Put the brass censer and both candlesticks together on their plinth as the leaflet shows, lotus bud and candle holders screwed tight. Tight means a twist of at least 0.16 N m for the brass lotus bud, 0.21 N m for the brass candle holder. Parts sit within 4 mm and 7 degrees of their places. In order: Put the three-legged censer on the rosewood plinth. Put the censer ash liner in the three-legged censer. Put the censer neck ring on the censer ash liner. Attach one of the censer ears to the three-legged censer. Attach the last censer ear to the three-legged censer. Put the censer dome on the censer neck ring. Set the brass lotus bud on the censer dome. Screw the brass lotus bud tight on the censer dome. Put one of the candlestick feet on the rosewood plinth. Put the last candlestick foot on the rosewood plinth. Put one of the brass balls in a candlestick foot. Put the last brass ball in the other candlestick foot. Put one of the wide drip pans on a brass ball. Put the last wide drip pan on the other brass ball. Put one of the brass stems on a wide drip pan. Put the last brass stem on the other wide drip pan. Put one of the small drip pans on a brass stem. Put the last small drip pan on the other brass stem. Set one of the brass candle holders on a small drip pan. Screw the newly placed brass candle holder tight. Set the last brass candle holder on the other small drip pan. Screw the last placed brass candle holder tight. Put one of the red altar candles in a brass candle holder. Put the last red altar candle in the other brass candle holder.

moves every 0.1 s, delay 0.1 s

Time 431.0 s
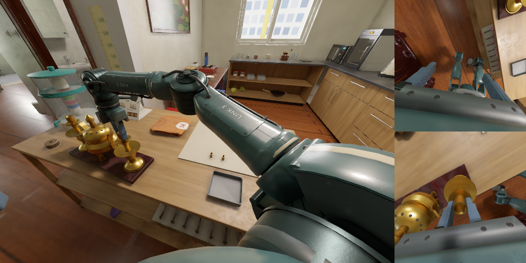C536 R425582352500600499575500433029e496528328 L427545261500600501580499560110e379523213 E463536

R500500500500506500508
R500499500500479500500
R500499500500459500500
R500500500500448500500
R500500500500444500500
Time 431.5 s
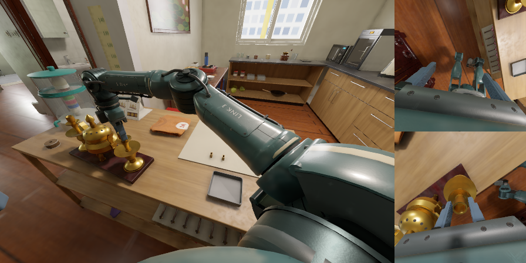C536 R425582351500600499579500439037e496528327 L427545261500600501580499560110e379523213 E463536

R500500501500444500500
R500500501500444500500
R500500500500443500500
R500500499500443500500
R500500500500444500500
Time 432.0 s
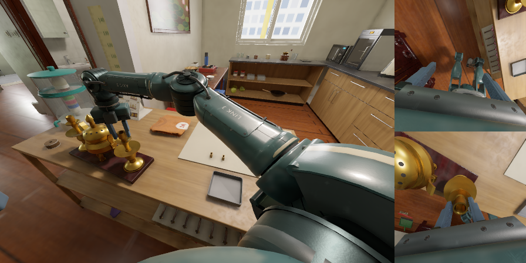C536 R425582352500600499591500541037e496529327 L427545261500600501580499560110e379523213 E463536

R500500500500443500500
R500500500500443501500
R500500500500444500500
R500500500500444500500
R499500499500443500500
